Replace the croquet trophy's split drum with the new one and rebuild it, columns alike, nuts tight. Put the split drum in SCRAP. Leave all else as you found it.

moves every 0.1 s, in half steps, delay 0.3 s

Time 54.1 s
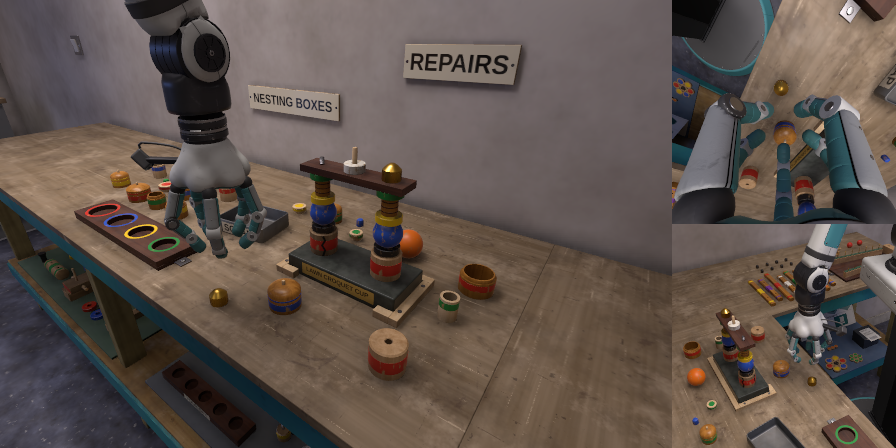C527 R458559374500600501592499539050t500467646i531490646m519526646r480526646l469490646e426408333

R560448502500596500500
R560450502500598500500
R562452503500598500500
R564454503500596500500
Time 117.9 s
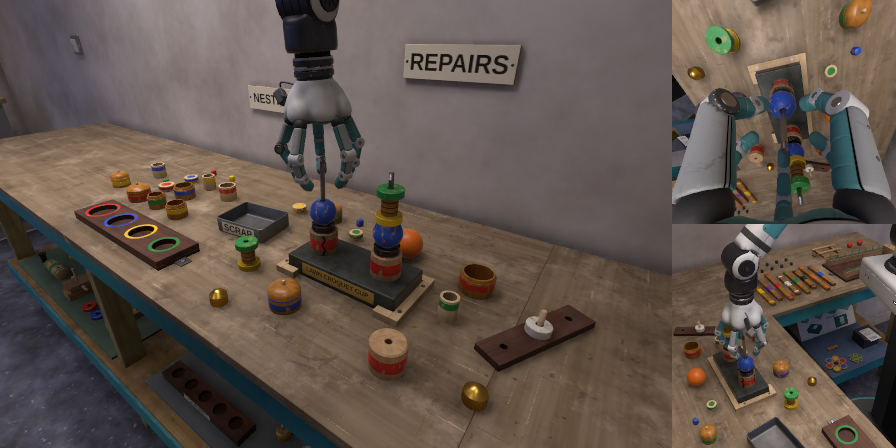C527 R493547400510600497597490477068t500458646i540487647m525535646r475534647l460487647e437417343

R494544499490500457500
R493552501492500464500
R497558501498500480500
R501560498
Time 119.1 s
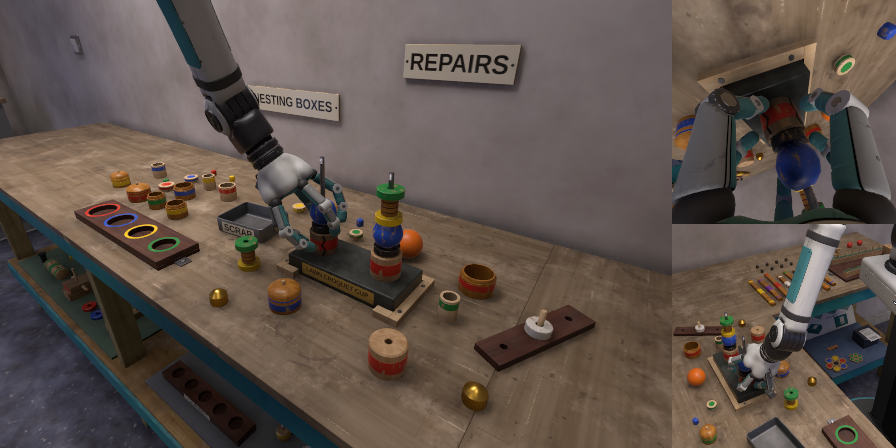C527 R492572400556582487580443480068t500458646i540487647m525534646r475534647l460487647e434432364

Ri494502501l506502501
Ri491503499l509503499
Ri490503499l509503499
Ri491503499l509503499
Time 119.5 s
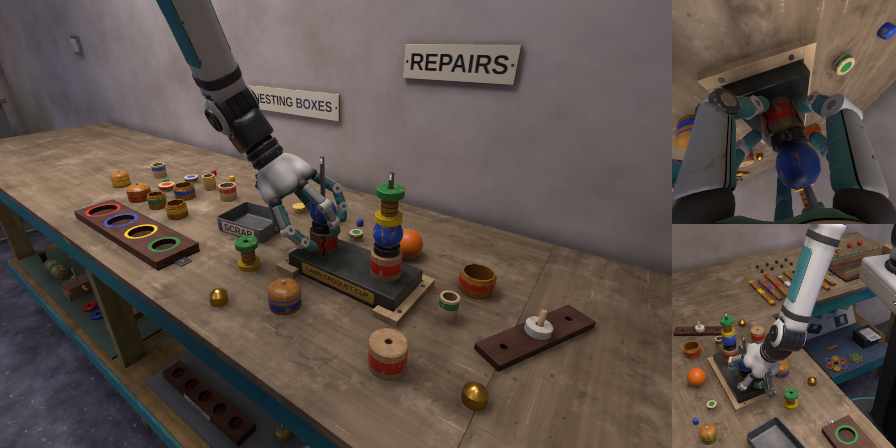C527 R492572400556582487580443480068t500458646i536488649m525534646r475534647l464488648e434432363

Ri492503499l508503499
Ri489504497l511503497
Ri488504496
Ri486503495
hold
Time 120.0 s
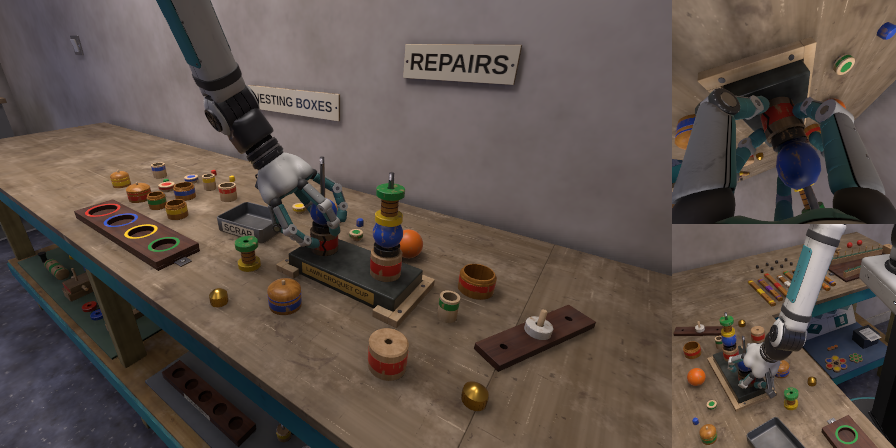C527 R492572400556582487580443480068t500458646i529491649m525534646r475534647l471491648e434432363

Ri486502494
Ri486501494
R500488496
R500474496
R502456496
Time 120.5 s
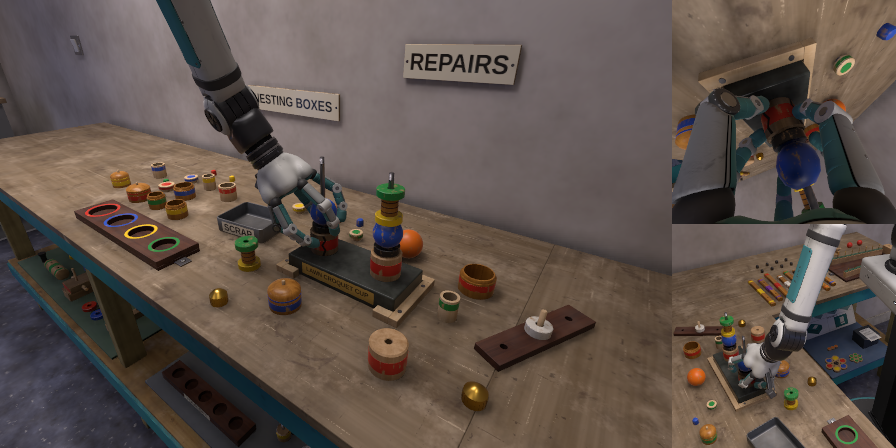C527 R492572400556582487580443480068t500458646i528492649m525534646r475534647l471492649e434432363

R502446496
R502450496501500507500
R502460494504500517500
R504468495506500527500
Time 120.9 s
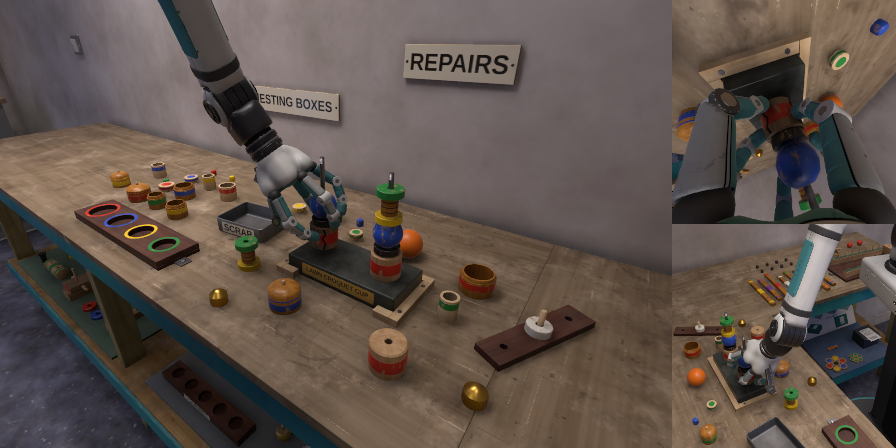C527 R492567400556582487580443481068t500458646i527490648m525534646r475534647l470492649e432428361

R504470495507500534500
R506468496508500536500
R507468494508500538500
R507468494509500539500
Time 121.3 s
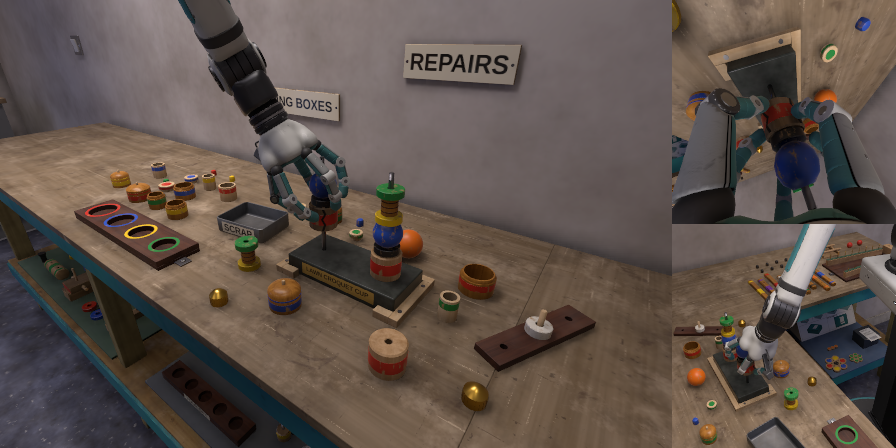C527 R492559400546588489586453479068t500458646i527490648m525534646r475534647l471492649e432422354

R506470496510500537500
R504472495509500534500
R503476497507500529500
R502484496504500517500
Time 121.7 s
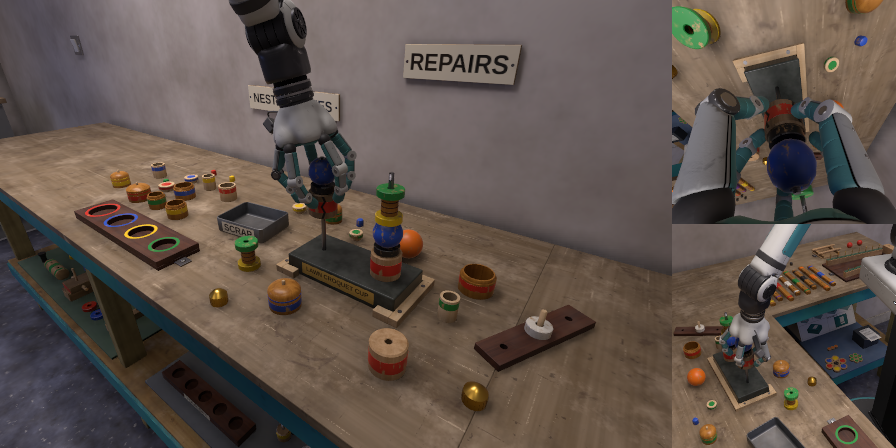C527 R492553400520598495595479477068t500458646i527490648m525534646r475534647l471492649e436419346

hold
hold
R501498498
Rt500509501i495503498m496494501r505493501
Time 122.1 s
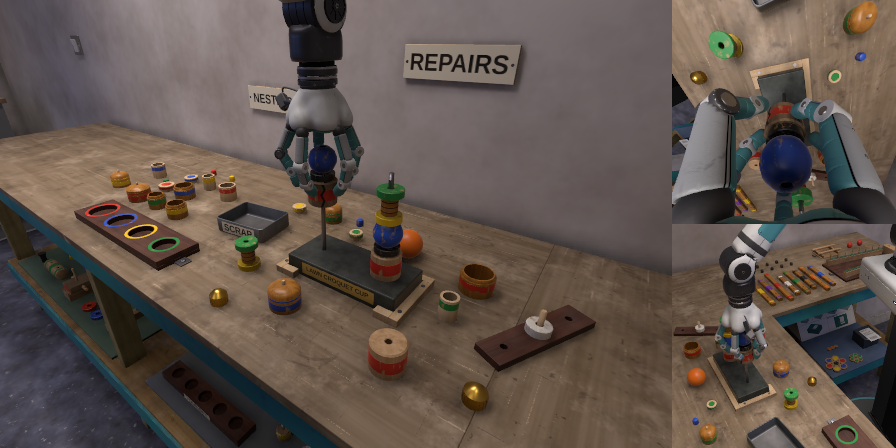C527 R492548400501600500597499477068t500458646i527490648m525534646r475534647l471493649e440419343

Rt500511502i492505497m497495502r504495502
Rt500512501i488507495m497495502r504495501
Rt500511499m496494500r505493499
Rt500507499i486503494m494492499r506492499
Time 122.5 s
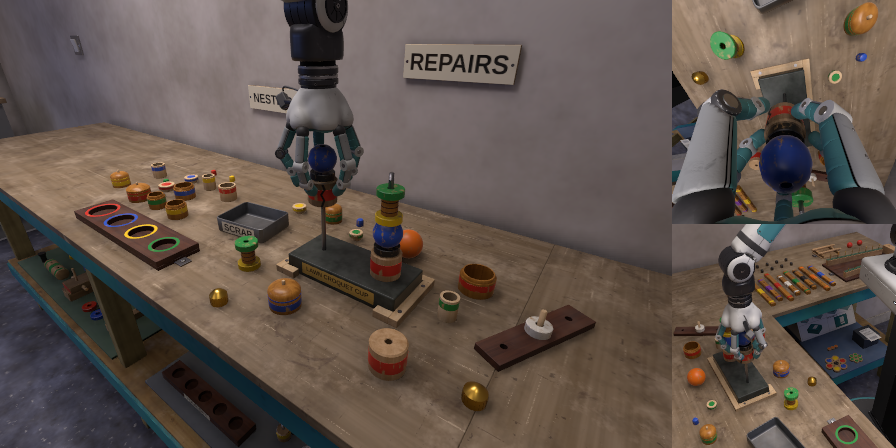C527 R492548400500600500597500477061t500463647i527491648m523532647r477532647l471492649e440419343

Rt500505499i486501494m494492498r506492498
Rt500507498i485498494m494492498r506492498
hold
hold
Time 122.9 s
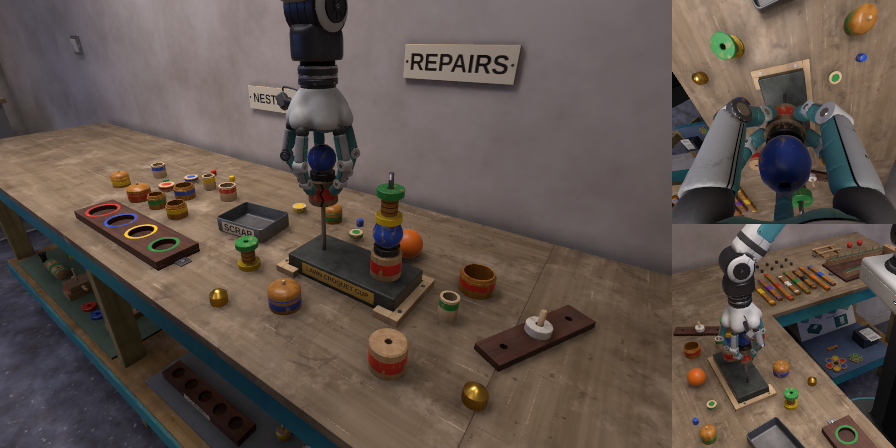C527 R492548400500600500597500477047t500472648i527494648m519527648r480527649l471491649e440419343

Rt500506498i494501498
Rt500509496i491502496
Rt500512495i488503495
Rt500515493i486502494
R500496496t500504498i494501498r505493497l508502497
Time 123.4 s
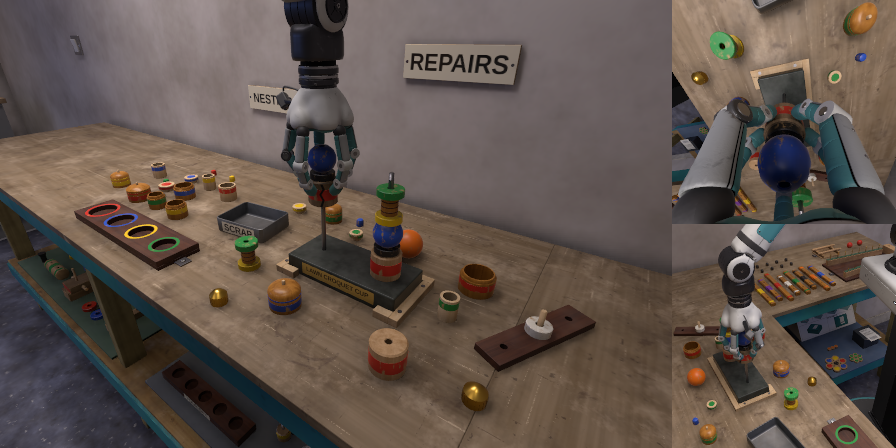C527 R493548400500600500597500477045t500472648i527492648m519525649r481526649l471491649e440419343

R500484496t500507497i489502495m491489494r508488494l514503494
R502468496t500511496i484504493m488485492r511484492l519505492
R500444496t500513494i482505491m487484491r512483491l520506490
R499426497i482505492m487485492r512484492
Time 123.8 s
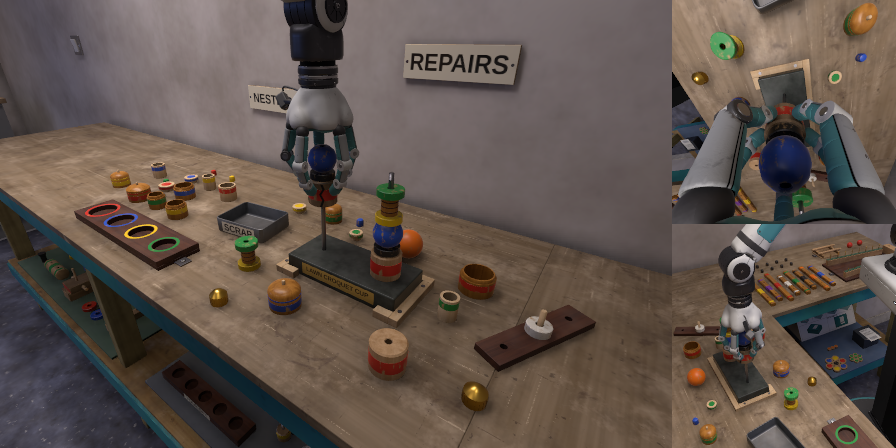C527 R492548400500600500597500477045t500473647i527492648m519525649r481527649l471492649e440419343

R499418497l520506491
R500424496
R499446487
R499470476499502502500
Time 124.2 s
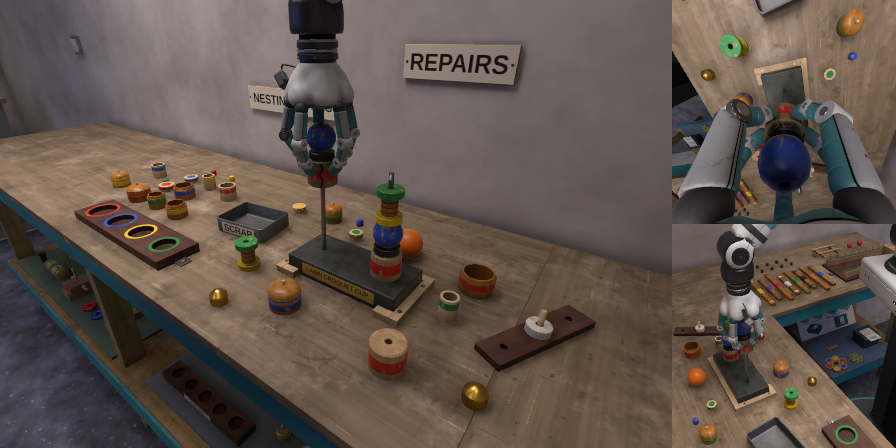C527 R492538400501600500597499477044t500472647i527492648m519524648r481526648l472491648e436415339

R497498451500506500500
R496520429500506500500
R495538411500508500500
R496550403500510500500
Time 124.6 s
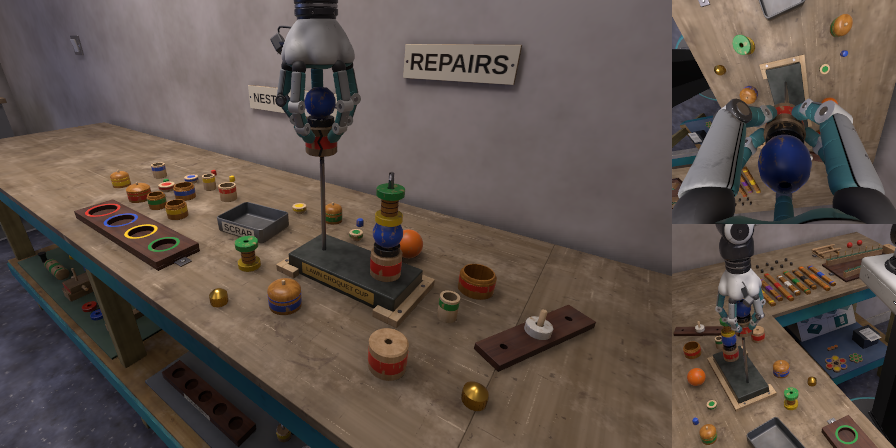C527 R492526397500600500597500476044t500473647i527492648m519524648r481526648l472491648e432411334

R496558403500512500500
R495562404500514500500
R496568409500514500500
R494574413500514500500
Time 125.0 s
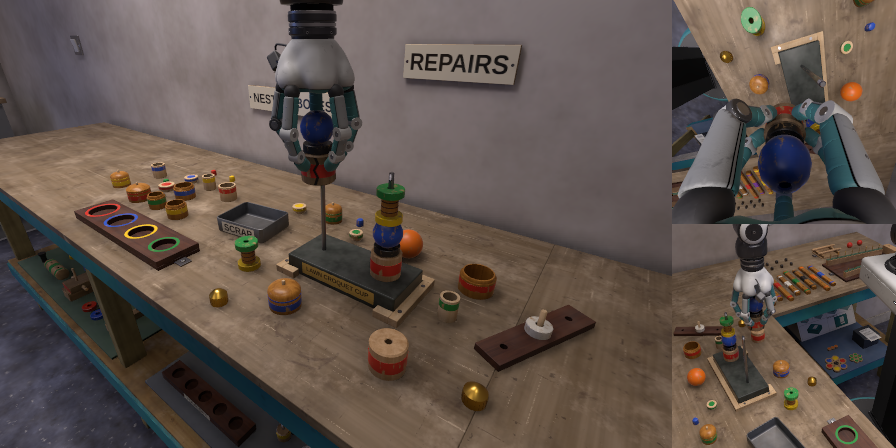C527 R492534380500600500595500470044t500473647i527492648m519524648r481526648l472491648e431408328

R495580421500514500500
R495586430498512499500
R498594445498510499500
R498598460500510500500
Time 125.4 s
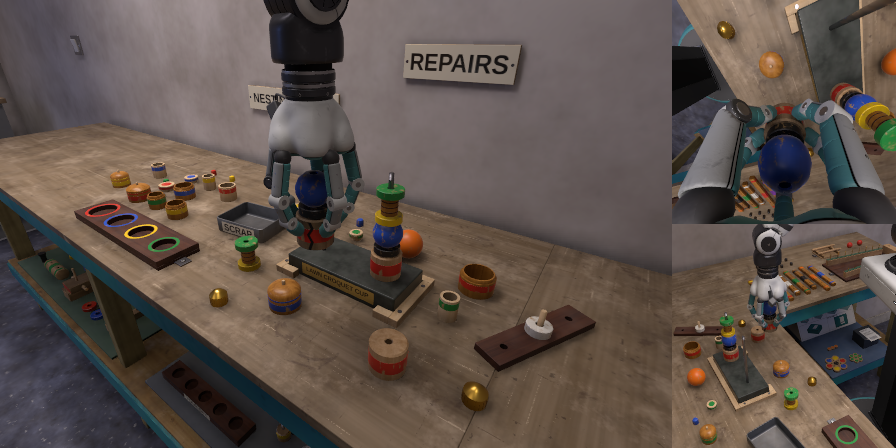C527 R491549360500600500592500460044t500473647i527492648m519524648r481526648l472491648e436409324

R497586477m487486492l520504491
R498568490501504498500
R499544497
R498524499
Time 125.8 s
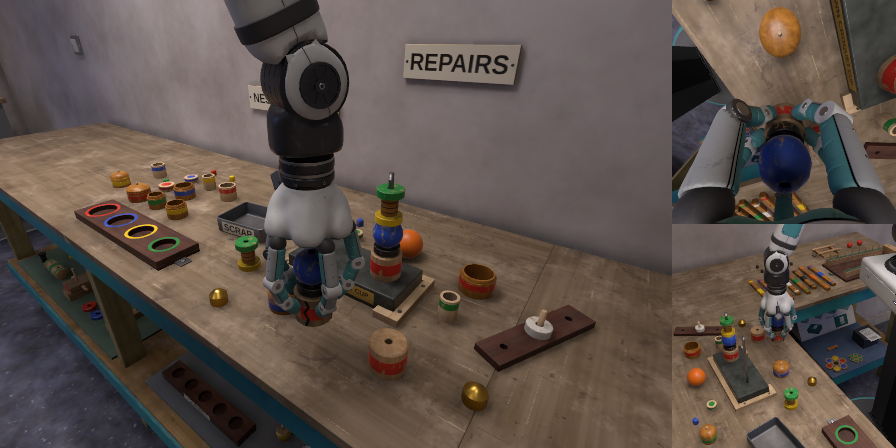C527 R490570348499600500588501453044t500473647i527492648m519524648r481526648l472491648e449417327

R498510499
hold
hold
Rt500507497i491502496m493493496r506492496l510503496
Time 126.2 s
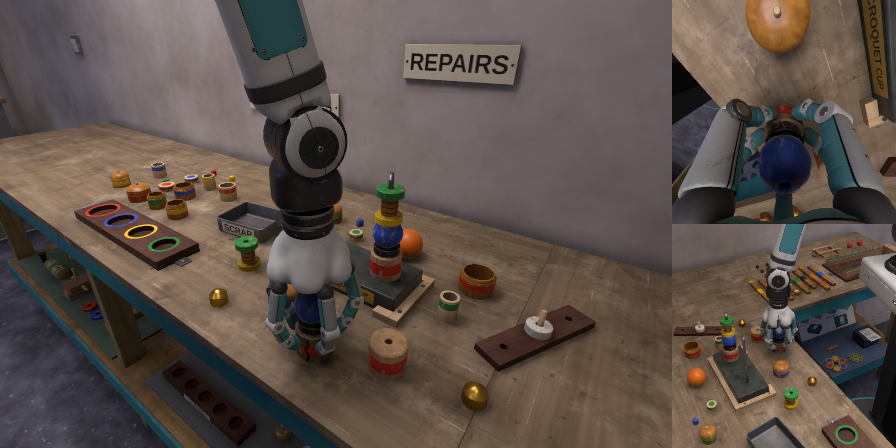C527 R490581347500600500587500451044t500472647i527492648m519524648r481525648l472491648e457424330

R501500498500498500500t500499500i499500500m500499500r500499500l501500500
Ri501500500m500501500r500501500l499500500
R499500497500502500500m500501500r500501500
Rt500500499i501500500m500501500r500501500
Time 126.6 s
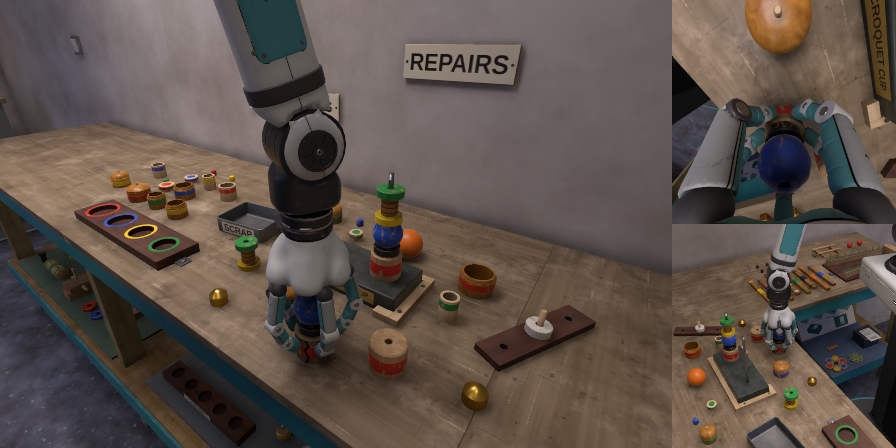C527 R490582347500600500587500451045t500472647i527492648m519524648r481526648l471491649e457424330

Rt500499500m501501500l499500500
Rt500495499i505498499m503504499r497504499l496498499
R499494497t500492500i508497499m503506499r497505499l492497498
R498478499t500491500i509496499m504507499r496506499l492497499
R500456500t500491500i509497499m504507499r495507499l491497499
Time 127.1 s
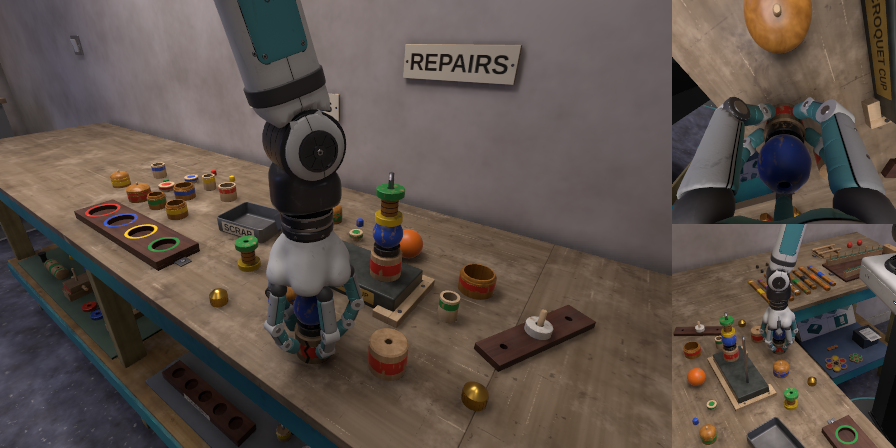C527 R490582347500600500587500451049t500470647i529491648m521526648r480527648l470491649e457424330

R501426498t500493499i507497499m503505499
R502404496r498503499
R507412494t500498500i502499500
R521436492500502500500
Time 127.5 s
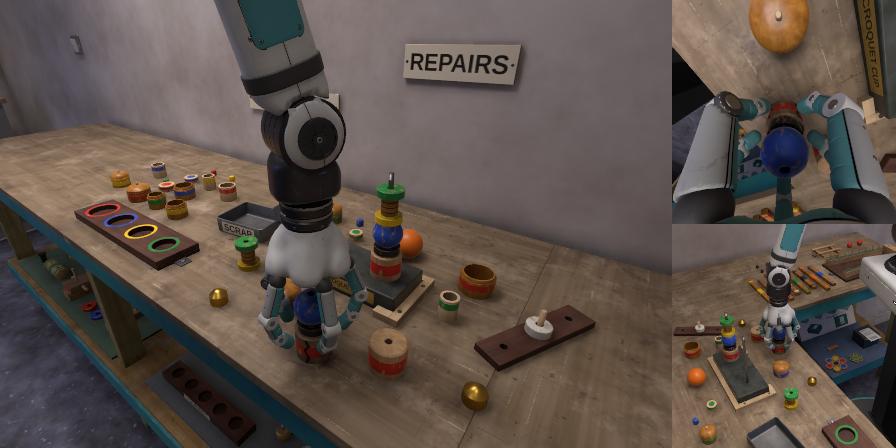C527 R490577347500600500587500451065t500460647i538488647m524533647r476533647l462488647e454421329

R558468481499506502500
R591496471499508502500
R596528469500510500500
R581548474500510500500
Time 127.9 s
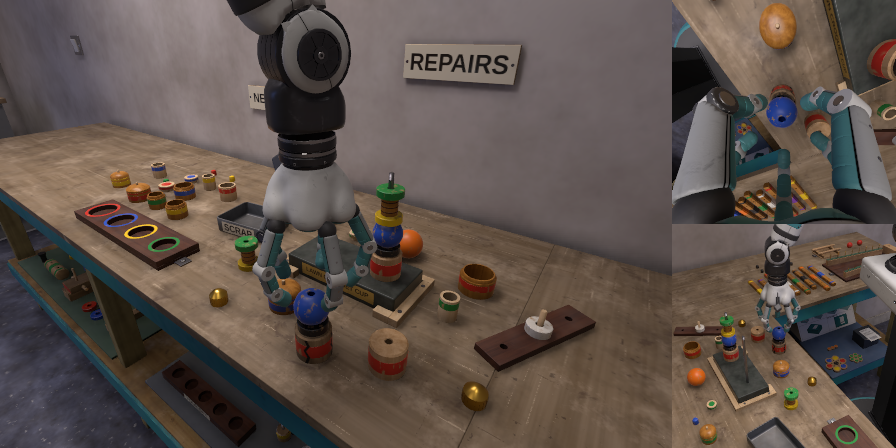C527 R492560347501600500587499450072t500456647i542486646m526535646r474536646l458487647e442411322

R549554482500508500500
R522550490
R506536496499502497500
R501522498
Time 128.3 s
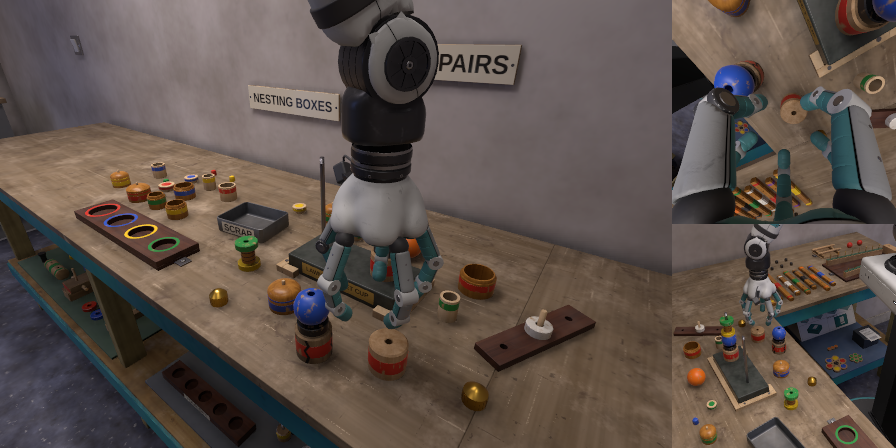C527 R511564341499600500583501444072t500456647i542486646m526535646r474536646l458486647e455419321

R498512499501502498500
hold
hold
hold
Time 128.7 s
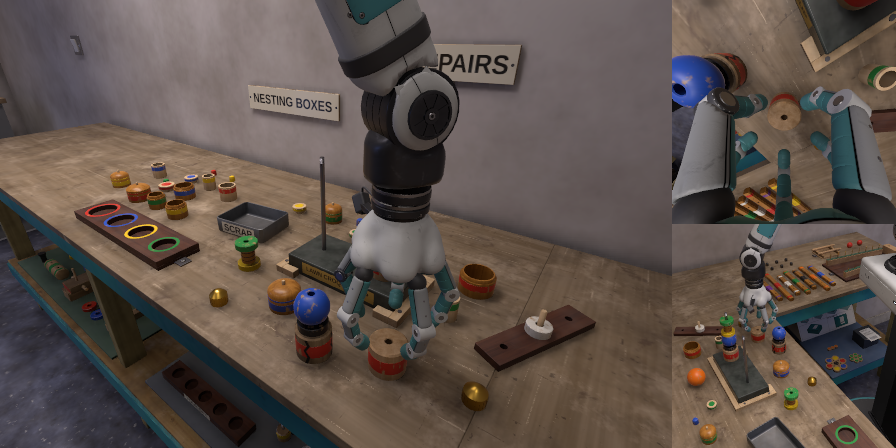C527 R515572340500600500582500443072t500456647i542486646m526536646r474536646l458486647e461425322

hold
hold
R498500499
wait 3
R500512500t500504500i497501500m498498500r502498500l504501500
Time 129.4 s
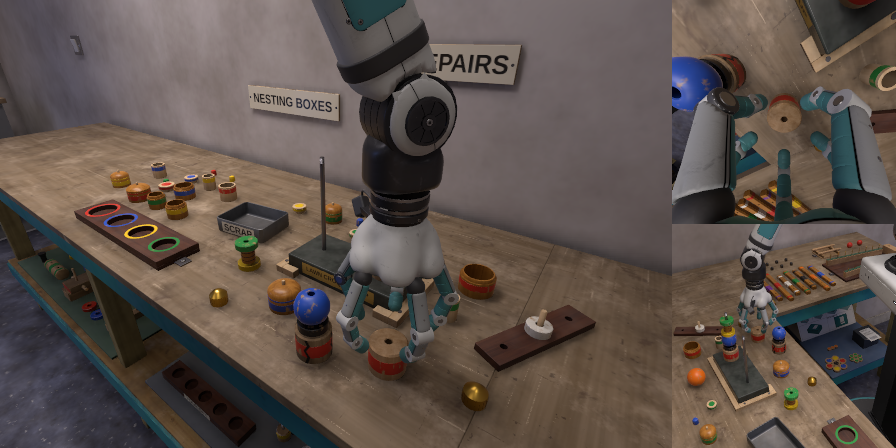C527 R515573340500600500582500442072t500456647i542486646m526536646r474536646l458486647e462425322

R500526500t500505500i496502500m497496500r503496500l505502500
R498532499t500505500i496502500l505502500
R499528497t500505500i496501500m497496500r502496500l505502500
R501516498t500505500i496501500m497496500r502496500l505501500
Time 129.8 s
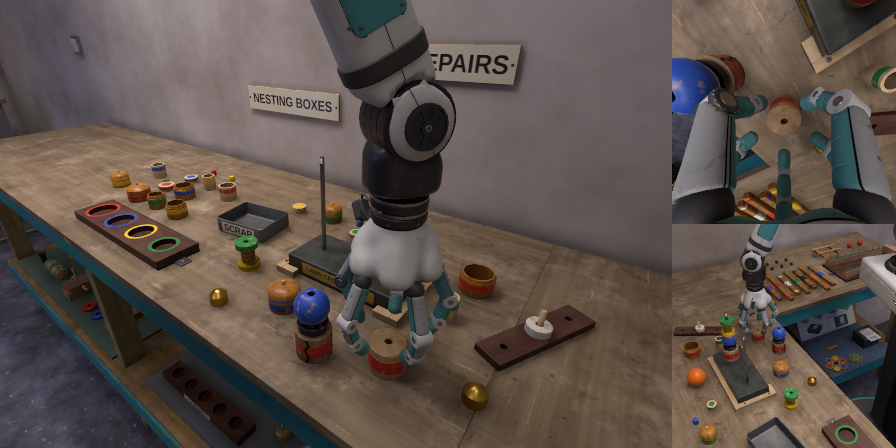C527 R515575340500600500582500442070t500458647i541487646m525535646r475535646l459487647e462426323

Rt500505500i496501500r502496500l505501500
Rt500505500i496501500m497496500r503497500l505501500
Rt500505500i496501500m497496500r503497500l505502500
Rt500505500i496501500r503497500l505502500
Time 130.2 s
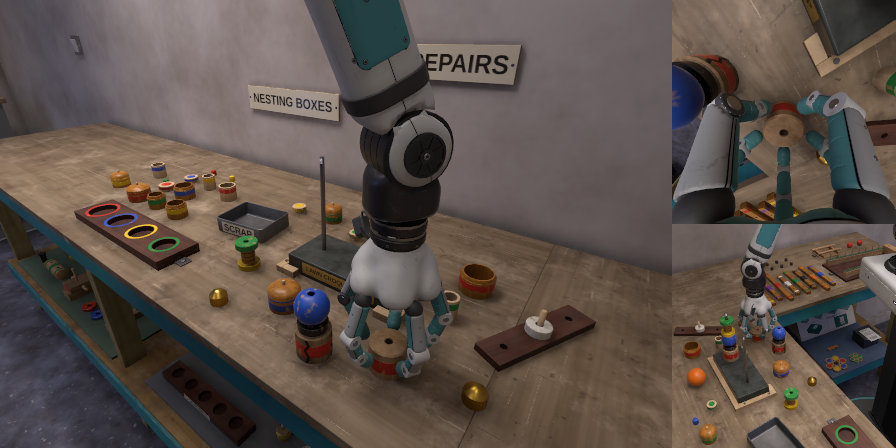C527 R515581340500600500582500442058t500464647i536488646m522530646r478530646l465489647e466430324

Rt500505500i496501500m497496500r502497500l505502500
Rt500501500i496502500m497496500r502496500l506502500
Ri496502500m500500499r499500500l501500499
Ri496502500m500500499
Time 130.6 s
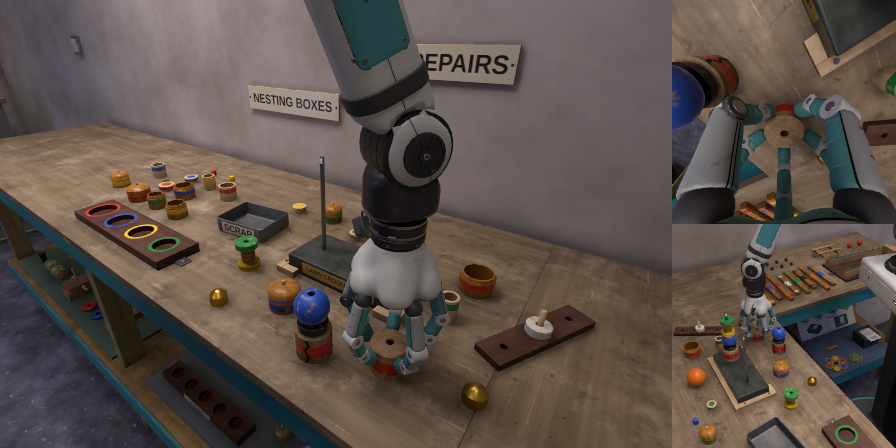C527 R515580340500600500582500442048t500470647i532490646m519526647r481527646l471491647e466430324

Rt500506498i496501498m496495498r503496498l507503497
Rt500509497i492502496m492490496r507491496l513505495
Rt500512495i487503494m490486494r510487494l517506493
hold
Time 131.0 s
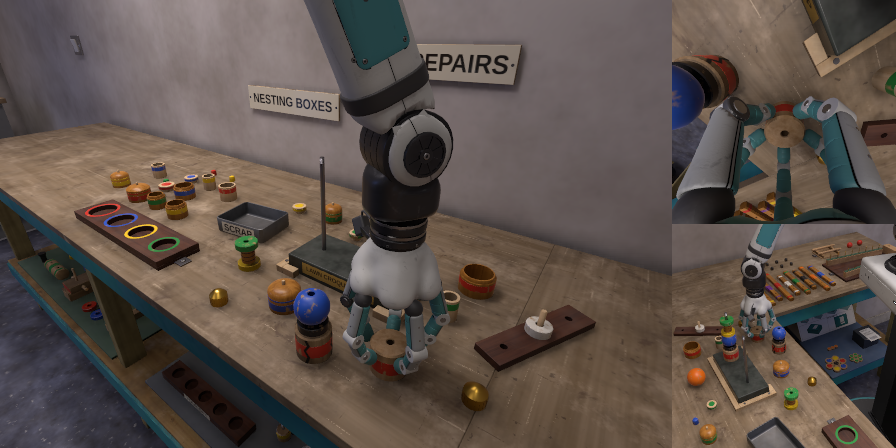C527 R515580340500600500582500442048t500470647i529491647m519526646r480527647l471490647e466430324

hold
R498480499500498500500t500510496m490488494
R497458503
R489428519500494500500
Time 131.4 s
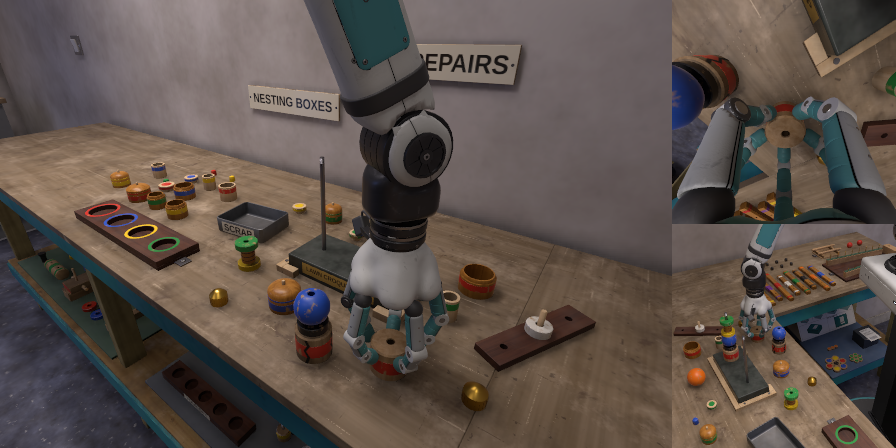C527 R515581340500600500582500442045t500472646i529491646m519525646r482525646l473491647e466430324

R483406539500490500500
R476400561500488500500
R471406577500486500500
R467412586500482500500
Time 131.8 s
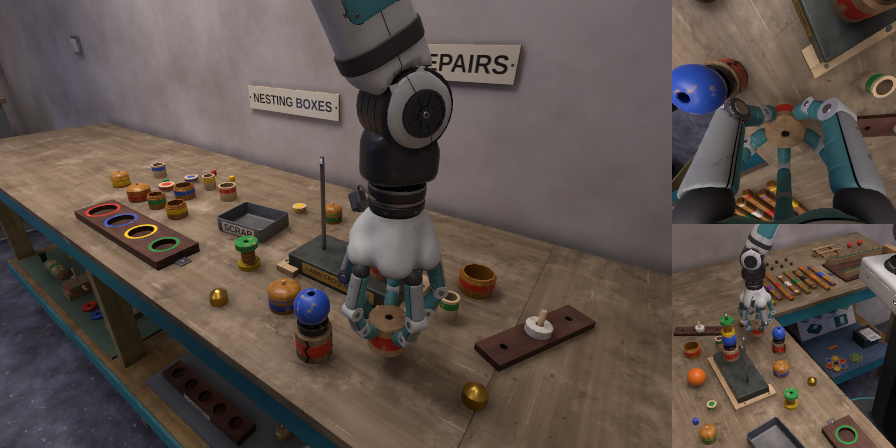C527 R514569343500600500584500445045t500472647i529491646m519525646r482525646l473491647e460424323

R466416590500480500500m489489494l515505494
R465420592501480503500
R464424593501480503500
R463428595502480501500
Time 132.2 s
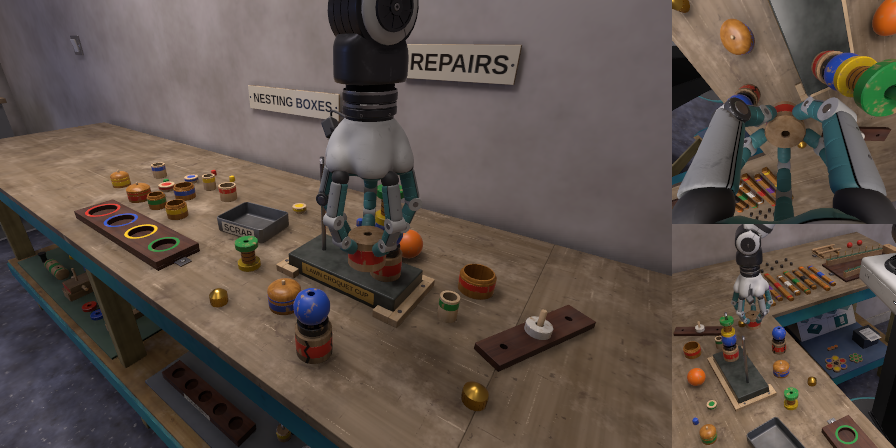C527 R507549360501600500589499455045t500472647i529491646m519525646r482525646l473491647e446414325

R463432595502482501500
R467440588500488500500
R470454574500492500500
R477470558502494501500
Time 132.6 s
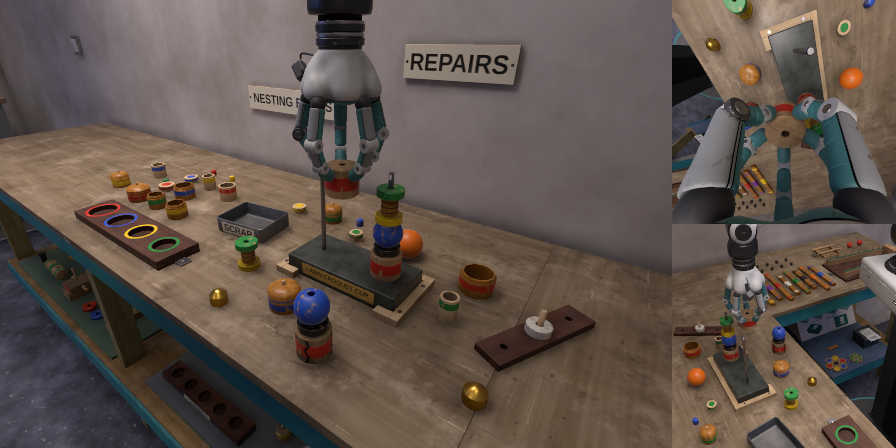C527 R499533381500600500595500469045t500472647i529491646m519525646r482525646l473491647e436410329

R484482541502494501500
R490496524
R495504511
R498504504m488489494r510489494
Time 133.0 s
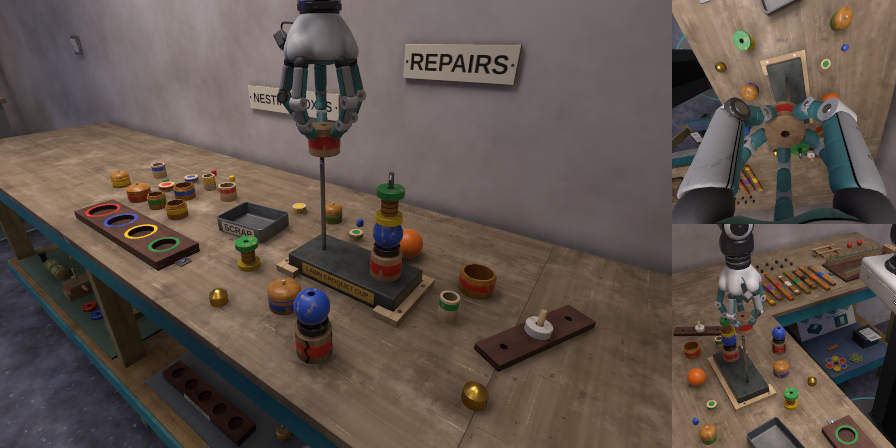C527 R493525397500600500597499475045t500472647i529491646m519525646r482525646l473491647e432410333

R500502500
hold
R500498496
hold
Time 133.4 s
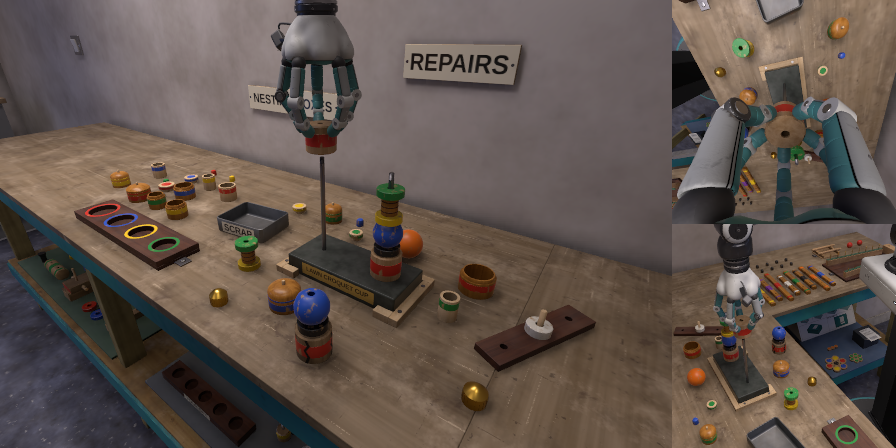C527 R492525400500600500597500476045t500472647i529491646m519525646r482525646l473491647e432411335

R500498496
hold
hold
R500498496
hold
hold
R502498496
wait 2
R499506497
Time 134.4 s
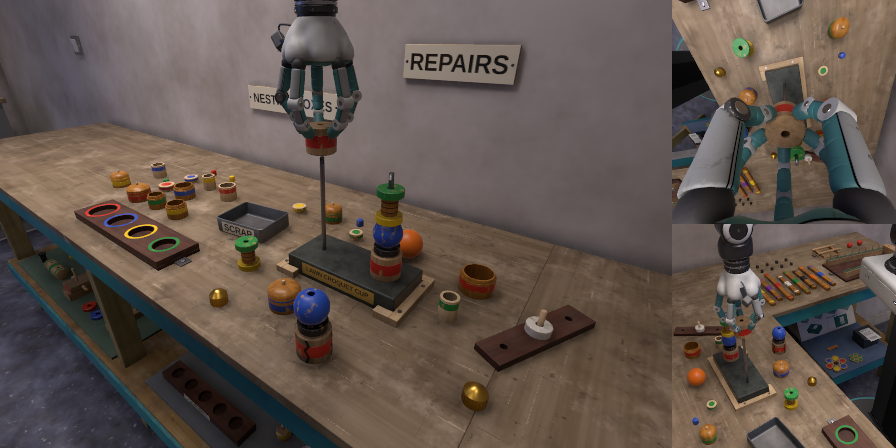C527 R492526400500600500597500476045t500472647i529491646m519525646r482526646l473491647e432411335

R499514497
R499520497
R499526497
R499542497
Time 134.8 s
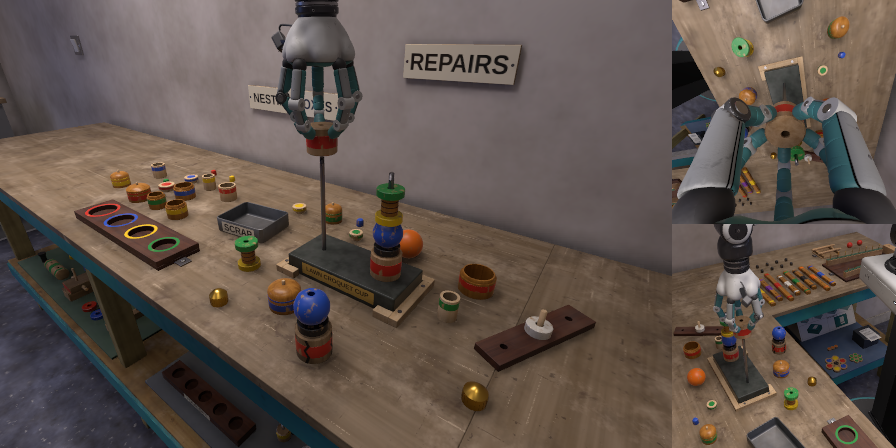C527 R493526400500600500597500476045t500472647i529491646m519525646r482526646l473491647e433411335

R499556497
R500564496i487503494l514506493
R500566496
R499564497
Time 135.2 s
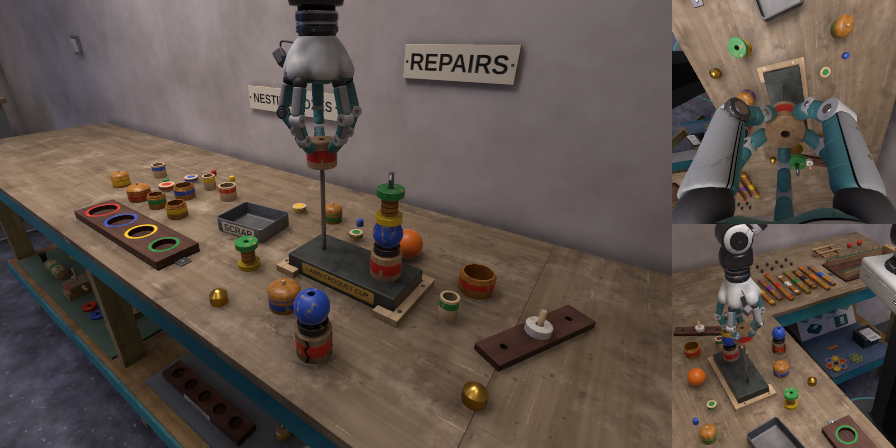C527 R492533400500600500597500476045t500472647i529491646m519525646r482526646l473491647e435413338

R499560497
R499546497
R500528496
R499510497
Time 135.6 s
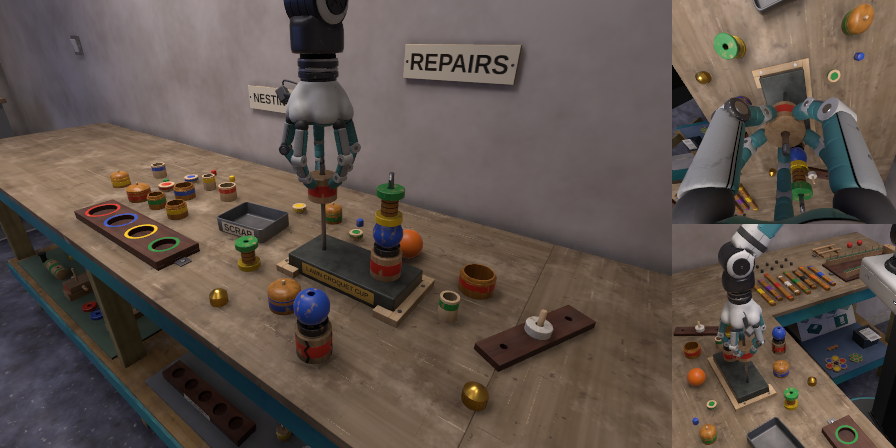C527 R492548400500600500597500476045t500472646i528491646m519525646r482526646l473492647e440419343

hold
R499498497
hold
Rt500496499m502502499r498502499l514505494
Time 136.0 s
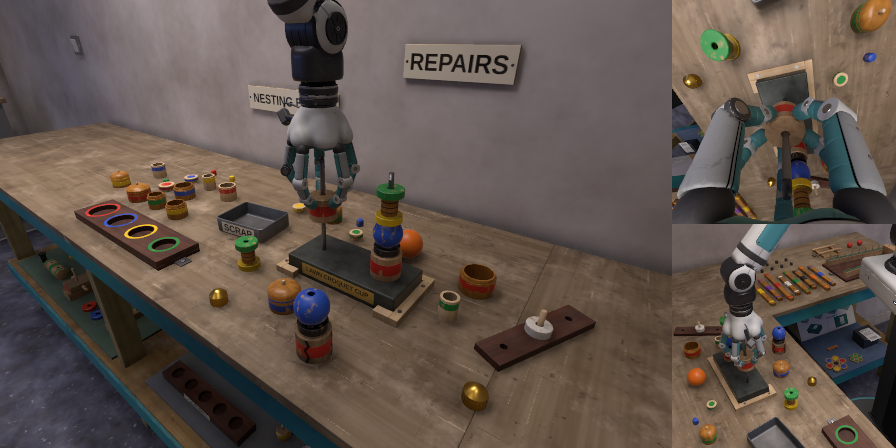C527 R492555400500600500597500476045t500472646i528491646m519525646r482526646l473492647e442422346

Rt500497499i492502497l509503497
Rt500497499
Rt500496499i492501497m501503499r498502499
Rt500494500m501503500r498503500l510501496
Rt500493501m502504500r497504500
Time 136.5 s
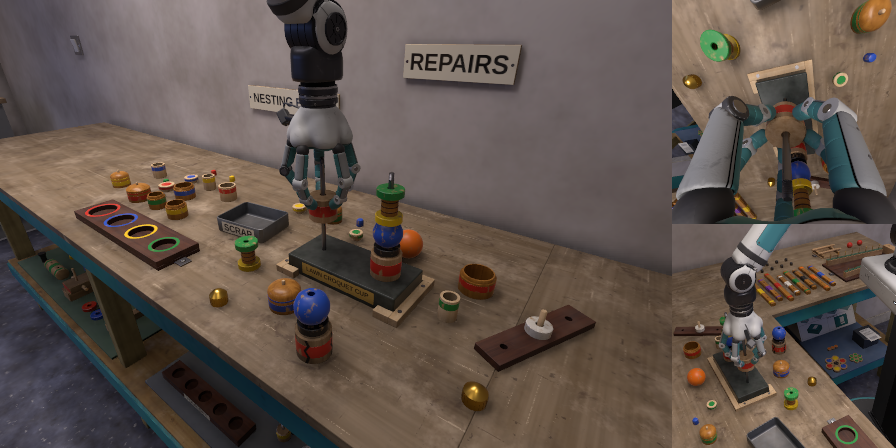C527 R492555400500600500597500476049t500470646i528492646m520527646r480528646l473493647e442422346

Rt500491501i494501498m503505501r497505501l507500497
hold
hold
hold
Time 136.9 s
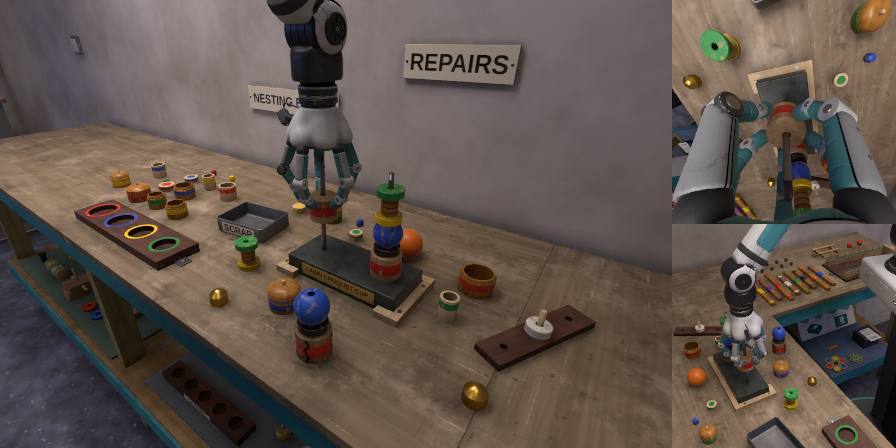C527 R492555400500600500597500476058t500464645i528492646m522530646r478530645l473494647e442422346

hold
R499498497497500488500m502501500r499502500
R494500498493500475500
R492500499492498468500
